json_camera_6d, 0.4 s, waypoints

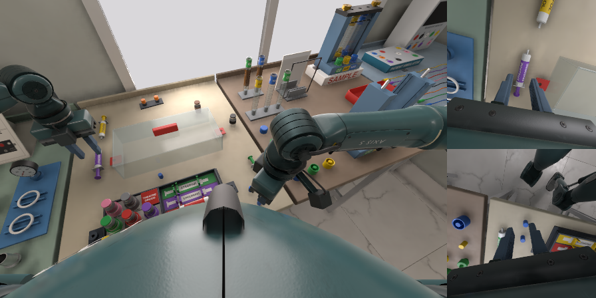R 104 107 432, -1 62 79, -66 59 -47, 28. L -380 8 510, -1 63 78, 92 -29 24, 32. Base. Head 0 52. Camera 1312, 0 -62 -79
{"right": {"position": [0.104, 0.107, 0.432], "rotation": [0.752, 0.523, -0.401, -0.659, 0.590, -0.466], "gripper": 0.028}, "left": {"position": [-0.380, 0.008, 0.510], "rotation": [-0.381, -0.719, 0.581, 0.925, -0.293, 0.244], "gripper": 0.032}, "base": [0.000, 0.000, 0.000], "head": [0.000, 0.907]}

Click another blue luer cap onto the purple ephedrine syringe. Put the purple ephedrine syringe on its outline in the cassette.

{"right": {"position": [0.100, 0.109, 0.433], "rotation": [0.767, 0.511, -0.388, -0.642, 0.600, -0.478], "gripper": 0.028}, "left": {"position": [-0.382, 0.008, 0.513], "rotation": [-0.386, -0.722, 0.574, 0.923, -0.301, 0.242], "gripper": 0.032}, "base": [0.000, 0.000, 0.000], "head": [0.000, 0.905]}
